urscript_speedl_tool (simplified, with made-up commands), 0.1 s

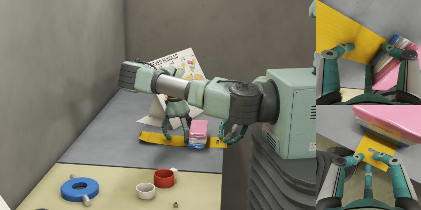R 255 653 1523, -56 81 -17, 14 29 95, 24, tips 0 -20 146, 17 10 147, -17 10 147. L 84 651 1554, 14 99 -2, 62 -7 78, 74, tips 0 45 147, 39 -22 146, -39 -22 147. Base. Camera 674, 0 32 95, 100 1 0

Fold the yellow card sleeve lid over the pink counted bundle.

right: speedl(in_tool([0.000, 0.000, 0.000, 0.00, 0.00, 0.00]), a=5)
right: rq_move(215)
right: set_thumb([0.000, 0.000, 0.000])
right: set_index([0.000, 0.000, 0.000])
right: set_middle([0.000, 0.000, 0.000])
left: speedl(in_tool([0.000, 0.000, 0.000, 0.00, 0.00, 0.00]), a=5)
left: rq_move(122)
left: set_thumb([0.000, 0.000, 0.000])
left: set_index([0.000, 0.000, 0.000])
left: set_middle([0.000, 0.000, 0.000])
set_base([0.000, 0.000, 0.00])
